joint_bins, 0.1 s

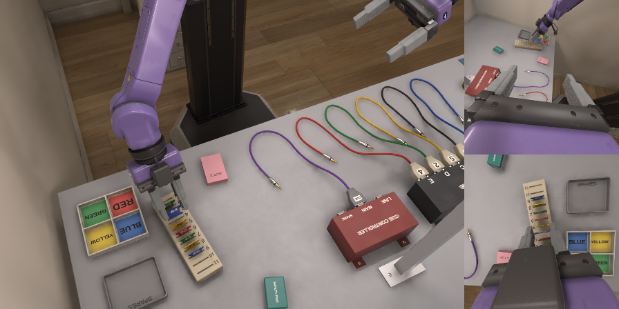R joints 123 -2 -33 97 -95 41 69, 578 -429 91, 50 3 -87, 7 -100 0, 34. L joints 133 28 35 89 39 -63 101, 543 32 321, -5 -87 -48, -100 4 4, 94. Torso joints 705. Camera 941 -494 780, -50 28 -82, 47 88 1

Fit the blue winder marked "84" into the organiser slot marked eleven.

120 125 125 110 117 132 148 76 128 128 128 128 128 128 128 255 128
